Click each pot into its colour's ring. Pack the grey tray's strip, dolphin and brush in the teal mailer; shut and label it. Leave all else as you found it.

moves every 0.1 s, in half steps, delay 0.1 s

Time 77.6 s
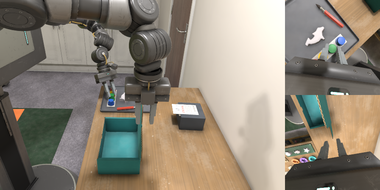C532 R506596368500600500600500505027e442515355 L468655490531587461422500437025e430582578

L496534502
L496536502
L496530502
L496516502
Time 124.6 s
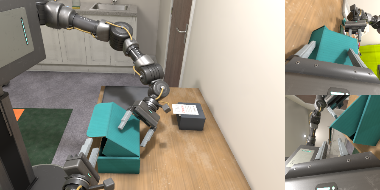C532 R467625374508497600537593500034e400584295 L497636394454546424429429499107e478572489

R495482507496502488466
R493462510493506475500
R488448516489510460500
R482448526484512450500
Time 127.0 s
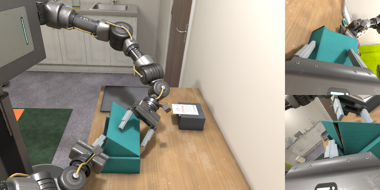C532 R471636393527512596589536471000e407585300 L497636394454546424430429499107e477572488

L494504501501500496500
R503506500 L492506501502502487500
R501512498 L489510502504502481500
R498510499 L486512502505502476500
R496504499 L484514501506502475500
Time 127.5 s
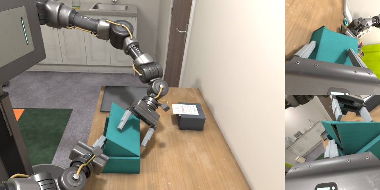C532 R472638393527512596589536471000e407586300 L496636394458551425424435499107e478569491

R491498499 L486514502506504475500
R488496499 L487514501505504476500
R488496499 L489514502506504477500
R490496500 L489514502507502480500
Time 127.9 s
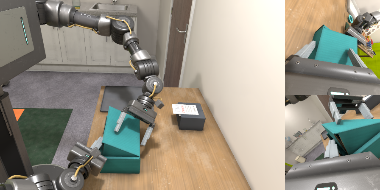C532 R469638393527512596589536471000e406586299 L495638394465558427415448499107e479564492

R494494498 L492512501505502486500
hold
R503496500
hold
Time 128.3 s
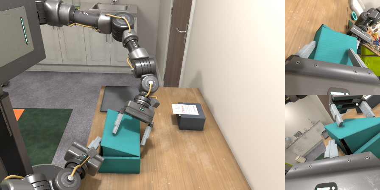C532 R468638393527512596589536471000e405586299 L494638394469562428411454499107e479563492

R500496497 L496508502501500496500
R489490485 L493512503503500485500
R479482471497502500500e487476481 L490516503506502475500
R480464469484502501500 L490516500507502469500
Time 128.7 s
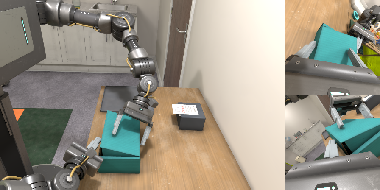C532 R466636390527512595588536470000e403583296 L493640394474565429408461499107e480561493

R492446473467500501500 L490516500507502469500
R513438475454500502500 L490514500506502470500
R532442476448502505500 L493512503506500475500
R545460471442500506500 L496510502504500481500
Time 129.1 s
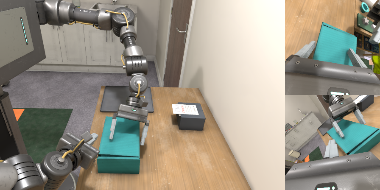C532 R469624384528540587587527460000e403562291 L492642394487573433402481498107e480557492

R551482465442498506500 L496508502502500487500
R558498460444498507500e572406551
R563508456444498507500
R563516456444498507500
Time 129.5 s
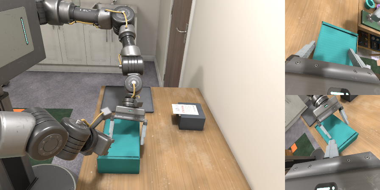C532 R481622376525572564587513453000e415542299 L492643394491574433401486498107e480557492

R559522458447498506500e577454579
R544524470457498506500e563484567
R528526481469498505500e550498555
R511520491483500503500
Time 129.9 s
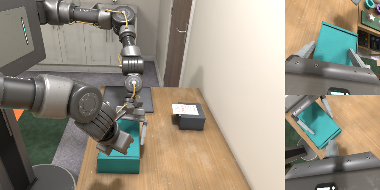C532 R491627369520590539587501452000e427535311 L492643394491574433401486498107e480557492

hold
hold
hold
hold
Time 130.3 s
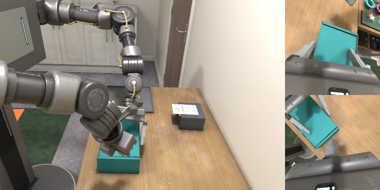C532 R491628368520591537587500451000e428535313 L492643394491574433401486498107e480557492

hold
hold
R497504500
hold
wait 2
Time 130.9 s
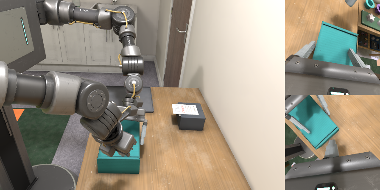C532 R491628368520591537587500451000e428535313 L492643394491574433401486498107e480557492

L500480510
L503462524500498500500
L514462539493486507500
L525476552486472517460
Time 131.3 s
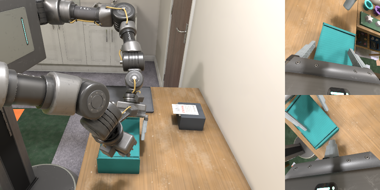C532 R491628368520591537587500451000e428535313 L493637398493573432401485494107e480553499

L536492564481460523460
L542502569477454525460
L545506568476452527460e481552589
L545504568475450529460e477552582
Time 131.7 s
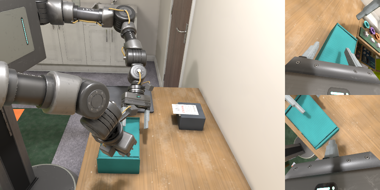C532 R491628368520591537587500451000e428535313 L502637412504561421412464468069e478562519

L545504568475450529460e474552572
L547508572476450527464e470552567
L547508572474452526500e469550559
L547506572473454528500
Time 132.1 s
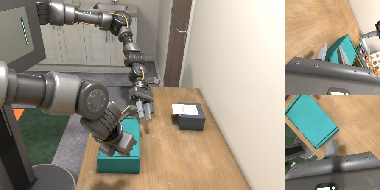C532 R491628368520591537587500451000e428535313 L512638427523549416437441449027e471571535

L545504571466460530500
L542504566459466530500
L542506566456468530500
L543504567456470530500
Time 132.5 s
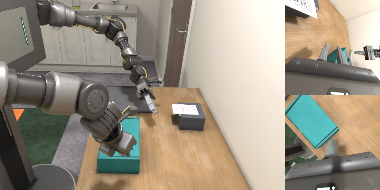C532 R491628368520591537587500451000e428535313 L522639441537532413468417455027e463582546

L544502566456470530500
L545506568456470530500
L543506567456470530500
L543506567458470529500
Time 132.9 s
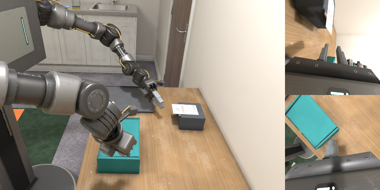C532 R491628368520591537587500451000e428535313 L532640456550515415496402480027e455593550

L534504556466476525500e485538490
L523504541476482517500
L512502521487490508500
hold
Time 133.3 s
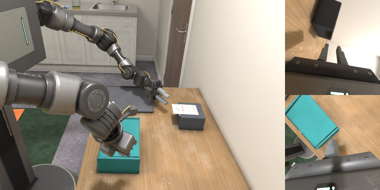C532 R491628368520591537587500451000e428535313 L538640465560506420510401500027e451598550

hold
hold
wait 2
L497498498
hold
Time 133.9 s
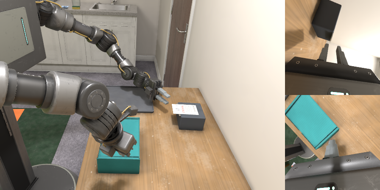C532 R491628368520591537587500451000e428535313 L538640465560506420510401500027e451598550

L498498499
hold
hold
hold
L506508487
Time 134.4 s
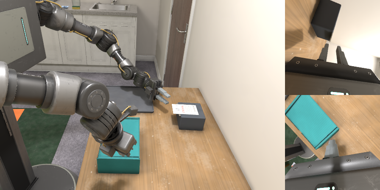C532 R491628368520591537587500451000e428535313 L538640464560506420510401500027e452598550

L516514474500498500500
L520514468
L520510468
L521504471
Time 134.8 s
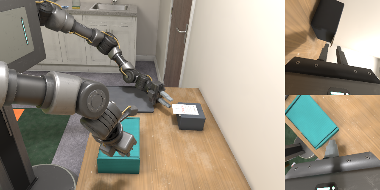C532 R491628368520591537587500451000e428535313 L542643458560506420510401500027e454601543

L517502475
L509500484
hold
hold
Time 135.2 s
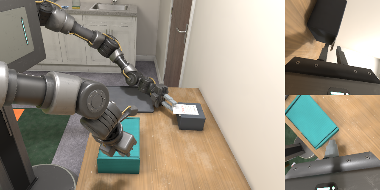C532 R491628368520591537587500451000e428535313 L545643455560506421510401500027e456602538

L498498503500500500474
hold
L497500500
hold
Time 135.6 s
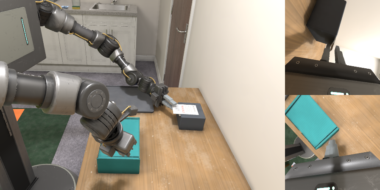C532 R491628368520591537587500451000e428535313 L545643455560506421510401500002e456602539

hold
hold
R499502502
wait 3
L491482499
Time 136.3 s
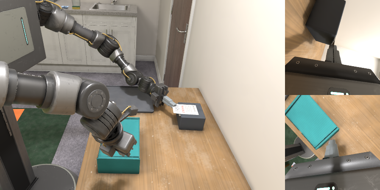C532 R491628369520591537587500451000e428535313 L545642455561506421510400500000e456602539

L482460497
L464442489
L445442478500500503500
L427458458
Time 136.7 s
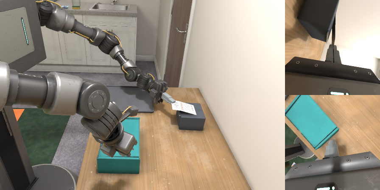C532 R491628368520591537587500451000e428535313 L541634453561506421511401500000e455596547

L414482442500500503500e498500503
L408494433499500504500e498512489
L408494430499498504500e498520482
L406496432499500504500e498528474
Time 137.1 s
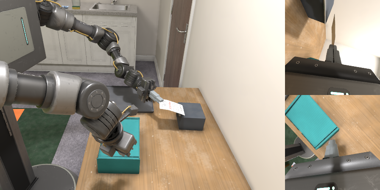C532 R491628368520591537587500451000e428535313 L523629441561508421514401500000e454597547

L406496432499500504500e499532470
L408494433e499534463
L409494431500500503500
L409494431499500504500
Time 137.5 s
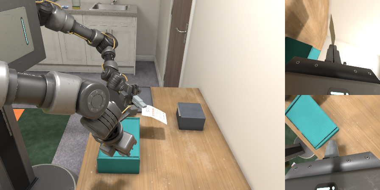C532 R491628369520591537587500451000e428535313 L504628427561510421517401500000e452605541

L406496432499500504500
L408496433499500504500
L413494436
L429494448499498502500e487542439
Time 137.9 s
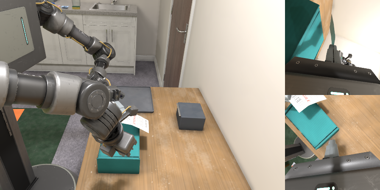C532 R491628368520591537587500451000e428535313 L485627413561512421520402500000e448616529

L448496463499498502500e490528451
L471500482e497512476
Le503502492
hold
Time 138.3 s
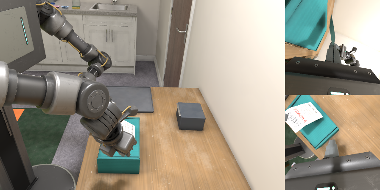C532 R491628368520591537587500451000e428535313 L477626406561513422521402500000e446621523

hold
hold
hold
R501504523 L496516499
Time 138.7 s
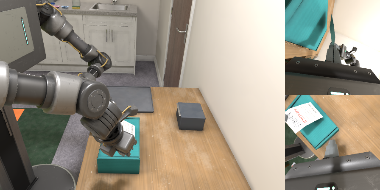C532 R491628368520591537587500451000e428535313 L477626406561513422521402501000e446621523

R506508551 L496532499
R511514579 L494540501
R515516596 L495538504
R516518606 L492534504
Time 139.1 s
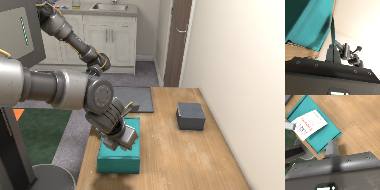C532 R493630380520591537587500451000e435537322 L476632406561513422521402501000e443624523

R514518605 L490526500
R512518594 L493514500
R511520581
R508526552
